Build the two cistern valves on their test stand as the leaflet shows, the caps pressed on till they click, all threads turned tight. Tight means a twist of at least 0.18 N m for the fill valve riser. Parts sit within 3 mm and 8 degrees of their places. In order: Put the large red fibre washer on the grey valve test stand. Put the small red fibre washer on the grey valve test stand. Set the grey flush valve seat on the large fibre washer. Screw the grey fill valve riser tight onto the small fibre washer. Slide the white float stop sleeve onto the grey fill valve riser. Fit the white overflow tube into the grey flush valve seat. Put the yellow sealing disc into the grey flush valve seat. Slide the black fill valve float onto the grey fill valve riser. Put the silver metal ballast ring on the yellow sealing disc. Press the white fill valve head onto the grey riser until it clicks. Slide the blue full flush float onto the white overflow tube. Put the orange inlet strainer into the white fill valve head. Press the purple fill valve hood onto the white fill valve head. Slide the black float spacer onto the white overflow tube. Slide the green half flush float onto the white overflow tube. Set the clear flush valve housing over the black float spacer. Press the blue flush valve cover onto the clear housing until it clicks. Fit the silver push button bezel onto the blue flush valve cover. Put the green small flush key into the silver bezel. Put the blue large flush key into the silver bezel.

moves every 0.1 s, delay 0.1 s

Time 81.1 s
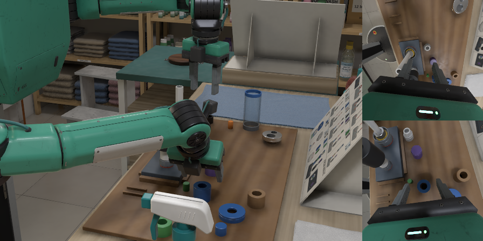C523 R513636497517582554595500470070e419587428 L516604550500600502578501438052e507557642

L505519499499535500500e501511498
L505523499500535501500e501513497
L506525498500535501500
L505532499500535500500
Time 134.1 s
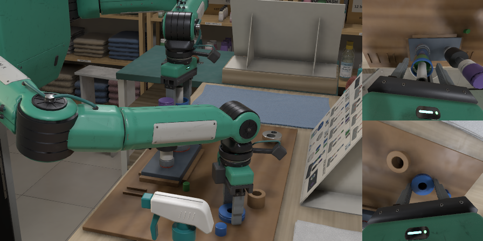C523 R528650479499600500519500402057e442582445 L499617552500600500453500412072e507556645

R499487501500500500490 L499486501
R496475507 L500477502
R491464520 L502472502
R487458533 L511477505500497500500
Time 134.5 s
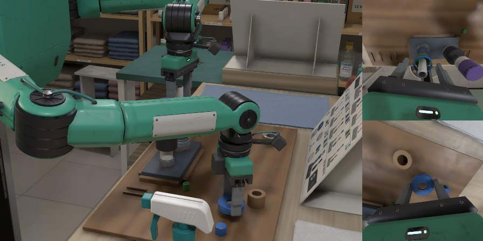C523 R527643481499600500519500402057e442580444 L500611552500600500453500412072e507554645

R484457541500499500500 L528490510500493500500
R482458545 L544504515500489500500e498502514
R482460548500499501500 L554513518500487500500
R481462549500499501500 L557518519500487500500
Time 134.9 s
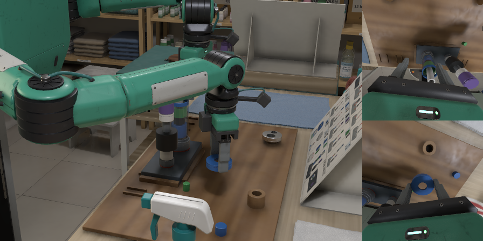C523 R521626497500600500520500402057e444574444 L513608557500600500463500407072e506552649

R480462550500499500500 L556522519500487500500
R479464550500499500500 L555524519500487499500
R479465550 L554526518500487499500e501514498
R479467551500499501500 L554528518500488499500e502513493
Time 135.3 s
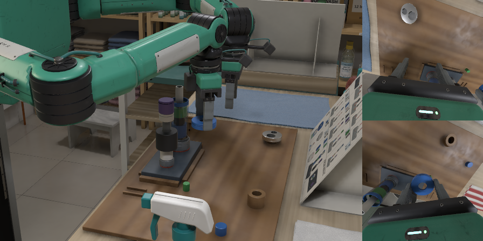C523 R513611518500600499521499402057e449568449 L537618565499600500482500402072e506557653

R479468552 L553531517500488499500e502514489
R479472552500498500500 L550532516500488499500
R479476552e517469528 L544533514500490499500
R481485546 L532530510500492499500
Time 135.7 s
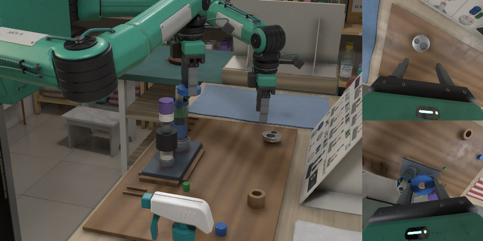C523 R505598540500600499523499403057e457561460 L559631573499600500499500400072e507563650

R485498533 L517524505
R490510519501499501500 L505515501
R496515507 L500506498
R498513501 L499501498500500499500
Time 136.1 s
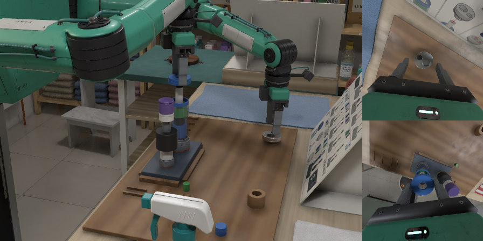C523 R500599553499600499524500403057e462556469 L566640575499600500504500400072e507569646

R498507500
L498499500
hold
R499499499
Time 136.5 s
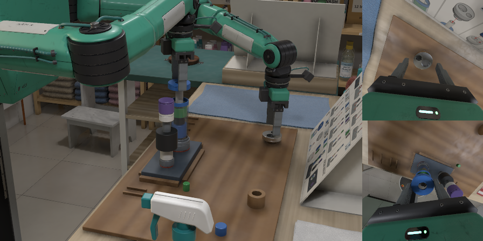C523 R499601553499600500524500403057e462557469 L566641575499600500504500400072e507569646

hold
hold
R499499498 L498498498
hold
hold
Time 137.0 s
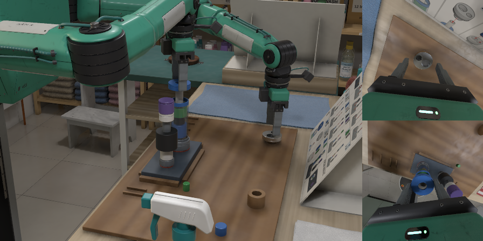C523 R500601553499600500524500403057e462557469 L566641575499600500504500400072e507569646

R498500499
hold
hold
R499499500
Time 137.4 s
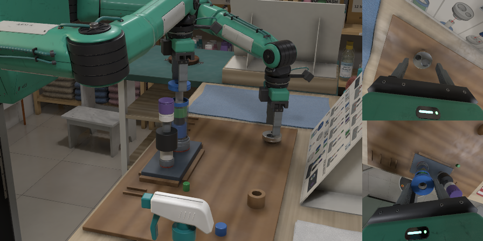C523 R500602552499600500524500403057e462557468 L566640575499600500504500400072e507569646

R499500500
R499502500
R498504500
R498504500
R499504500
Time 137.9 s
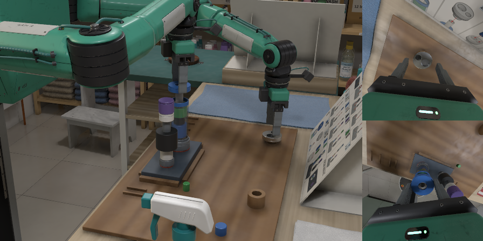C523 R500603552499600500524500403057e462558468 L566640575499600500504500400072e507569646

R499505499
R499505499
R498504499
R498504500
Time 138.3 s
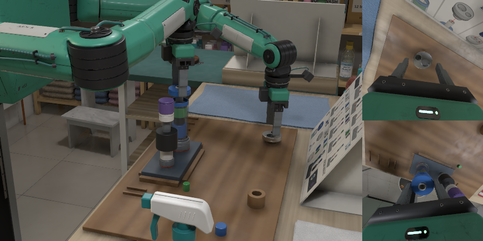C523 R500605552499600500524500403057e462559468 L566640575499600500504500400072e507569646

R499505500
R499505499
R499505499
R498505499
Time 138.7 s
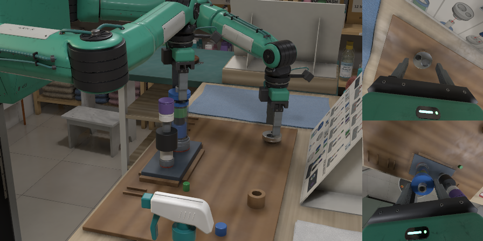C523 R500608552499600500524500403057e462560468 L566640575499600500504500400072e507569646

R498504499
R499504499
R499505500
R499505500
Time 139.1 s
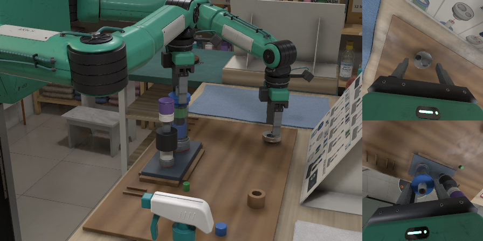C523 R500610552499600500524500403057e461562468 L566640575499600500504500400072e507569646

R499505499
R499505499
R498503500
hold
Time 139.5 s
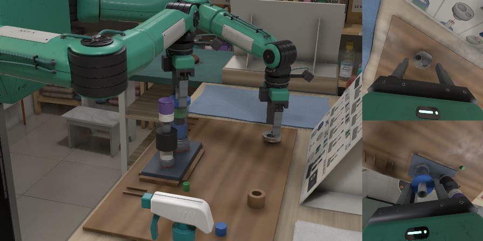C523 R500612552499600500524500403057e461563468 L566640575499600500504500400072e507569646

hold
hold
R499503499 L499503500
R499506499 L498507499
R499509499 L498513499
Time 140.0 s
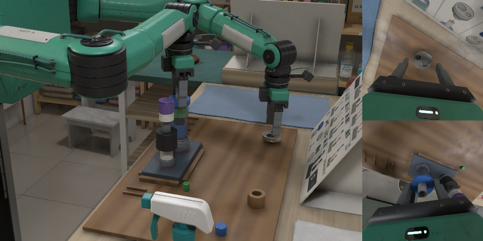C523 R500612552500600500524500403057e461563468 L566641575499600500504500400072e507569645

R499511499 L499516500
L500514500
L501509500
R498507499 L500504499
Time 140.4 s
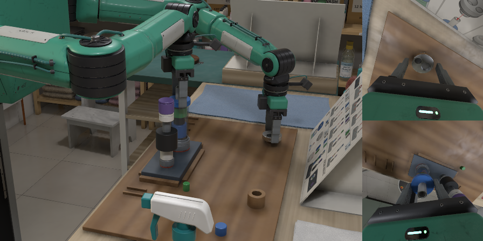C523 R500612552500600500524500403057e461563468 L566647575499600500504500400072e507573644

R498504499
R498502499
R498500499
hold
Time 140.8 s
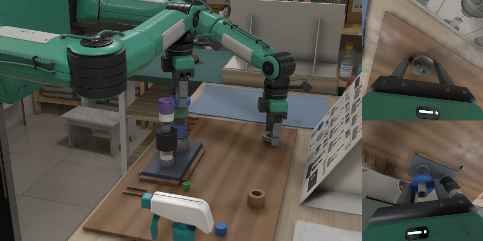C523 R500612552500600500524500403057e461563468 L566648574499600500504500400072e507574644

hold
hold
R498500500500500500517 L499499500500500499460
L499499500500500499460
R499498500 L498499500500500500460
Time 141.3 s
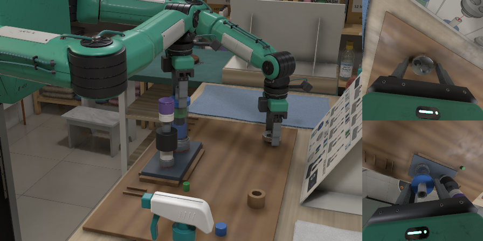C523 R500612552500600500524500403071e461563468 L566648574500600500504500400071e506573644

R499498499 L498499500500500500490
R499497499 L499497500500499500490
R499491499 L498490500500498500490
R499481498500502500500 L496481499500496500500
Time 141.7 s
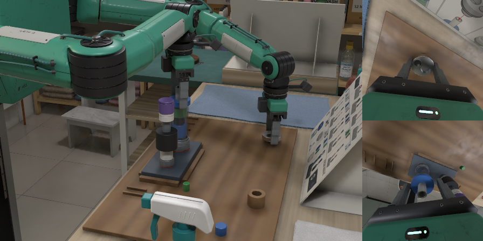C523 R500612552500600500524500403074e461563468 L566648574500600500505500400055e506573645

R499470490500507500500 L488473496500485500500e502486501
R500464480500513500500 L480470493500474501500e501484504
R501471469500521499500 L475470492500468501500e501485505
R502485460500528500500 L474473492500466500500
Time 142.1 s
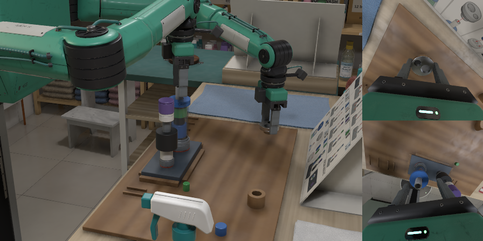C523 R500601548500600500515500401074e460557465 L562638573500600500525500403055e507568647

R503498456500532500500 L475474492500465500500
R503506455500532500500 L475476491500465501500
R502516456500532500500 L474478492500465501500
R502524457500532500500 L474478493500465501500e500489501
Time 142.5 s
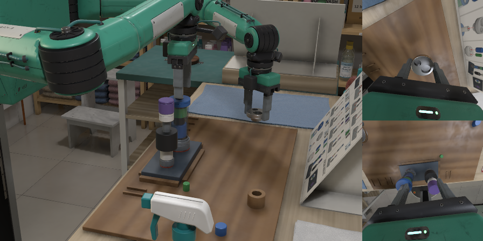C523 R502600528500600500466500406074e450558450 L551627569500600500573500432055e506562652

R502535459499530500500 L475478492500465500500
R503544461499528500500 L475479492500465500500
R502552468500523500500 L474480492500465501500
R501555476500518500500 L475480493500465501500
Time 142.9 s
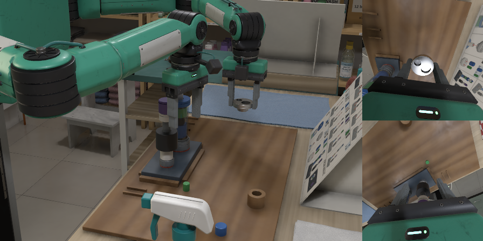C523 R503613513500600500433500426074e443564442 L542619566500600500595499470055e506558653

R500553485500511500500 L475481493500465501500e500488497
R500548492499506499500 L475481493500465500500
R500535497 L474480493500465500500
R499523500500501500500 L474481493500465500500
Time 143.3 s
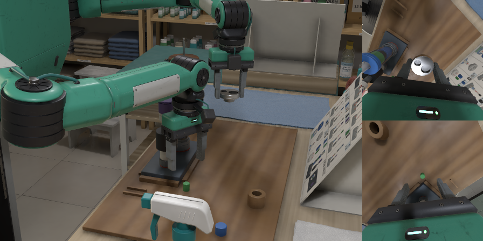C523 R504638505500600499420499440074e438576440 L530610562501600500596500527055e506552653

R499510500 L475482493500465501500
L475483493500465501500e500489494
L475483492500465500500e500488493
L474483492500465500500e500489492
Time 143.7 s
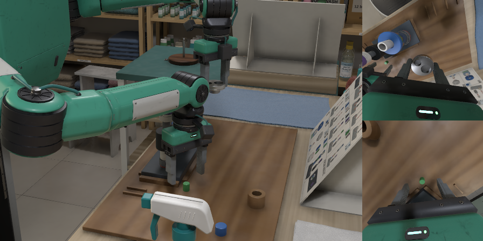C523 R504642505499600500420499440074e438578440 L521604559500600500575500566055e506549652

R499499501 L474485493500465500500e500490492
L475485493500465500500e499487493
L475487493500465500500
L475488493500465501500
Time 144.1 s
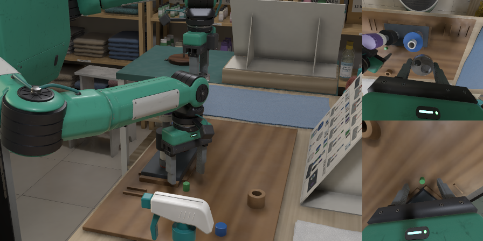C523 R504642505500600500420500440074e438578440 L511597556501600500533500594055e505544649

L475491493500466500500
L477496494500468500500
L484504496499478500500
L492510498499489500500
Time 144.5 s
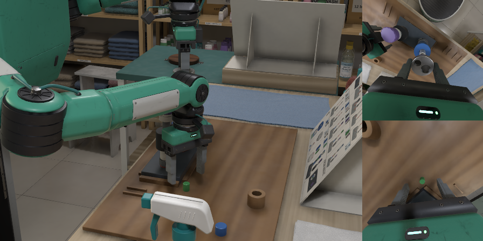C523 R504642505500600500420500440074e438578440 L501594553501600501485500599055e505540646

L497508500
L499503501
L499499501500500500500
hold
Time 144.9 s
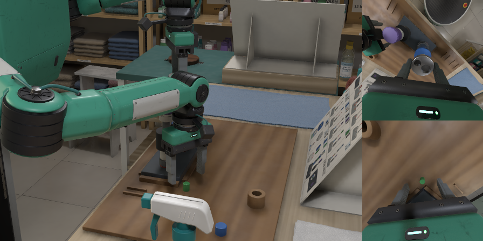C523 R504642505500600500420500440074e438578440 L499597552501600500475500597055e505541645

hold
hold
R499499501 L500500501
R499499502 L500500502
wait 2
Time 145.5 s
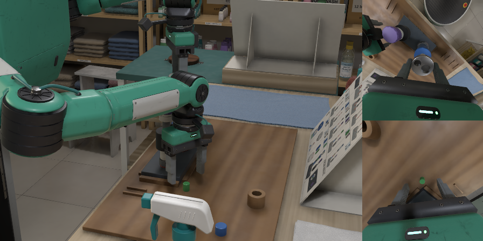C523 R504642505500600500420500440074e438578440 L500597552501600500475500597055e505541645

hold
R499499501500500499460
R499501501500500499460
R499503500500500500460 L498500501
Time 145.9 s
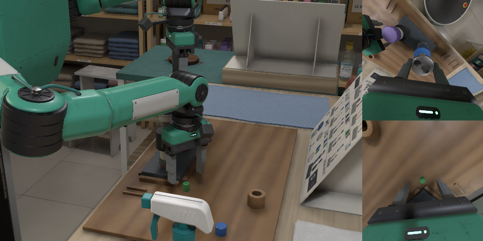C523 R504642506500600500420500440061e438578440 L500597552501600500475500597055e505541645

R499504500 L498502500
R499504501 L499503500
R499504501 L499503500e500499498
R499504500 L499503501
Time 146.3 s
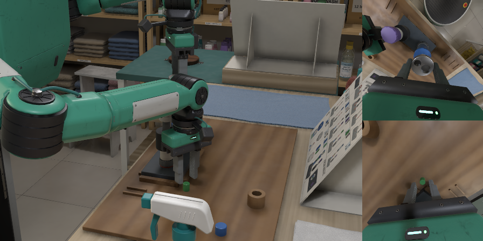C523 R504644506500600500420500440032e438579440 L499598552500600500475500597055e505541645

R499504500 L499503501
R499504500 L499503501
R499504501 L499503501
R499504501 L499504501
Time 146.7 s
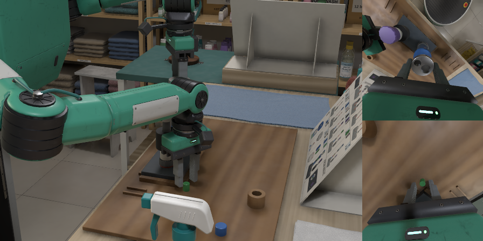C523 R504646506500600500420500440032e438580440 L499600552500600500475500597055e505541645

R499504500 L499504501
R500504500 L499503500
hold
R499500501
